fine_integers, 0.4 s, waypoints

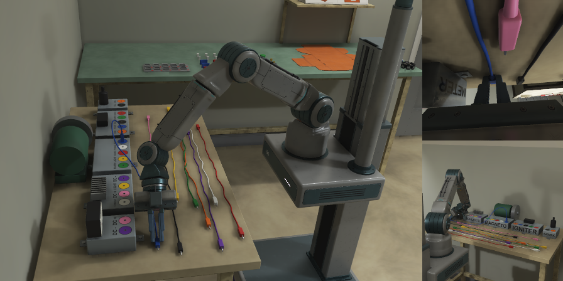R 623 342 816, 4 72 -69, -100 5 0, 11. Base. Camera 715 1209 1580, -22 -85 -48, -97 22 5
62276,34240,81553,-16990,17848,7217,1107,0,0,0

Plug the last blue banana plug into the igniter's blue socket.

62210,33627,83073,-17717,17575,6607,0,1,0,-1
